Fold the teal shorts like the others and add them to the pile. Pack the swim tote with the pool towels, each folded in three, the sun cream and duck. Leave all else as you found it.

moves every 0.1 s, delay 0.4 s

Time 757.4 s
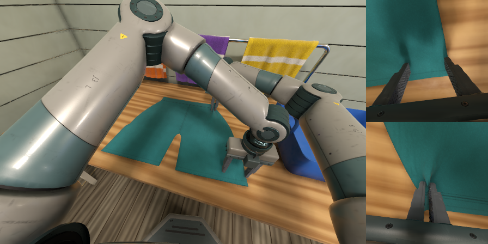C546 R548626399501600507403499523009e601561328 L550622299500600500597500477072e481517330 E505545

L500508499
hold
hold
hold
hold
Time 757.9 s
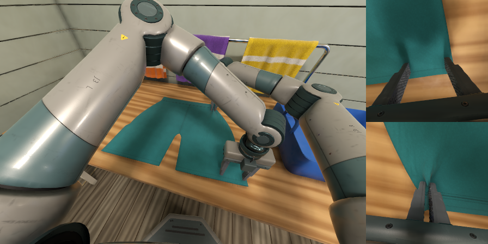C546 R548626399501600507403499523009e601561328 L549625298500600500597500477072e482518331 E505545

L499500500
L499502500
L499503500
L499503499501499500488
L499502499
L499502499
hold
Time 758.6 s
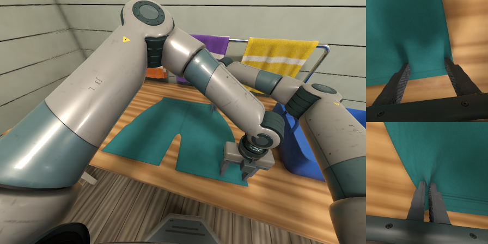C546 R548626399501600507403499523009e601561328 L549626298500600500597500477072e482519331 E505545

L499503499500500500490
L499503499499500500490
L499502499499500500497
hold
hold
